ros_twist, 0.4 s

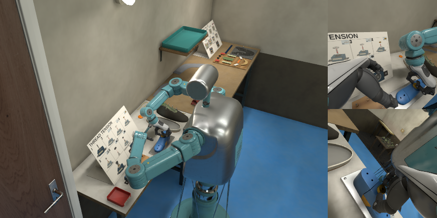R 360 -90 77, 0 0 -100, -98 -21 0, 15, tips 17 26 107, 17 68 108, 7 44 74. L 403 80 187, -24 -67 -70, -97 18 16, 85, tips 15 3 125, 21 -96 125, 4 -96 126. Base. Camera -251 1302 1405, 32 -74 -59, -91 -41 2

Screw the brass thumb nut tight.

right_twist: {linear: {x: -0.003, y: -0.001, z: -0.002}, angular: {x: 0.01, y: 0.01, z: -0.12}}
right_gripper: {position: 0.009}
right_thumb: {thumb_x: 0.000, thumb_y: 0.006, thumb_z: 0.000}
right_index: {index_x: 0.000, index_y: -0.012, index_z: 0.000}
right_middle: {middle_x: 0.000, middle_y: 0.000, middle_z: 0.000}
left_twist: {linear: {x: 0.000, y: 0.000, z: 0.000}, angular: {x: 0.00, y: 0.00, z: 0.00}}
left_gripper: {position: 0.085}
left_thumb: {thumb_x: 0.000, thumb_y: 0.000, thumb_z: 0.000}
left_index: {index_x: 0.000, index_y: 0.000, index_z: 0.000}
left_middle: {middle_x: 0.000, middle_y: 0.000, middle_z: 0.000}
cmd_vel: {linear: {x: 0.000, y: 0.000}, angular: {z: 0.000}}
